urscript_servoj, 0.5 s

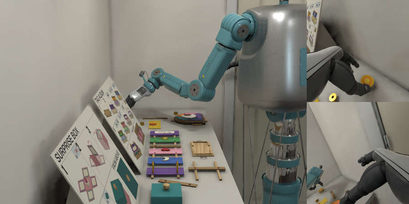R joints -12 12 -31 135 26 -35 44, 332 40 228, 11 93 -35, 97 -3 24, 96, tips 15 -12 123, 21 106 124, 4 106 125. L joints 19 18 11 83 -36 -88 124, 452 570 71, 45 39 -80, 63 -78 -2, 36, tips 15 -12 125, 15 -82 125, 6 -44 75. Torso joints 361. Base. Camera -1290 1220 552, 88 -40 -24, -42 -91 -2
servoj([-0.2032, 0.2054, -0.5340, 2.3502, 0.4569, -0.6089, 0.7610]) # right
rq_move(0) # right
set_thumb([0.015, -0.012, 0.123]) # right
set_index([0.021, 0.106, 0.124]) # right
set_middle([0.004, 0.106, 0.125]) # right
servoj([0.3388, 0.3086, 0.1901, 1.4500, -0.6241, -1.5358, 2.1729]) # left
rq_move(161) # left
set_thumb([0.015, -0.012, 0.125]) # left
set_index([0.015, -0.082, 0.125]) # left
set_middle([0.006, -0.044, 0.075]) # left
set_torso([0.361])
set_base([0.000, 0.000, 0.0000])

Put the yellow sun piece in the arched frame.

servoj([0.3869, 0.3150, 0.1839, 1.2868, -0.6338, -1.4355, 2.2351]) # left
rq_move(160) # left
set_thumb([0.015, -0.013, 0.125]) # left
set_middle([0.006, -0.044, 0.074]) # left
set_base([0.000, 0.000, 0.0001])
